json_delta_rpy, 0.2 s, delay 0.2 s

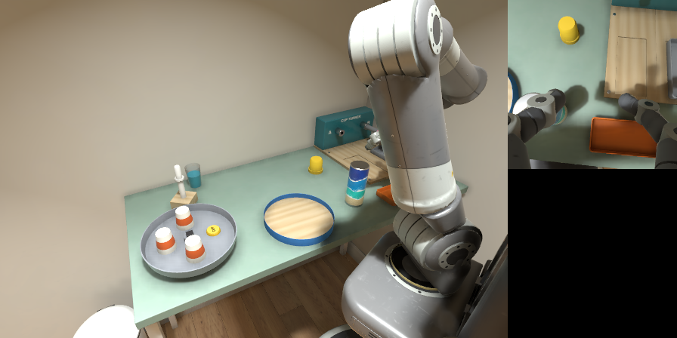R 311 -314 202, 58 -16 -80, -29 -96 -2, 63, tips 0 -44 176, 30 125 157, 0 42 178, -30 122 159. Base. Camera 3 535 614, 63 -58 -52, -70 -71 -5

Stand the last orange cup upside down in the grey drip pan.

{"arm": {"position": {"x": -23.2, "y": -39.9, "z": -6.4}, "rotation": {"roll": 1.5, "pitch": 1.9, "yaw": -15.6}}}
